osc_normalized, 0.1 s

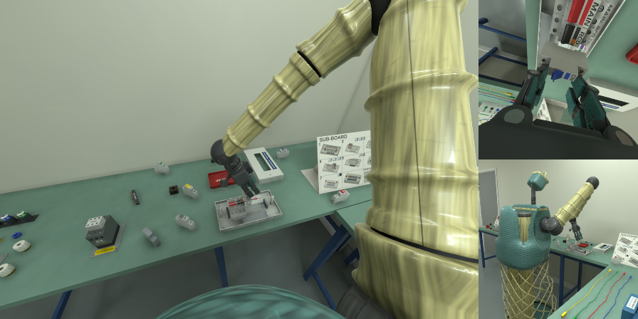R 552 -208 161, -1 -45 -89, 100 -2 0, 43. Base. Camera 132 -26 674, 75 -23 -62, -30 -96 0

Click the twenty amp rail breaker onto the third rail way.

[0.003, 0.003, -0.091, 0.000, 0.000, 0.000, 0.40, 0.000, 0.000, 0.000]
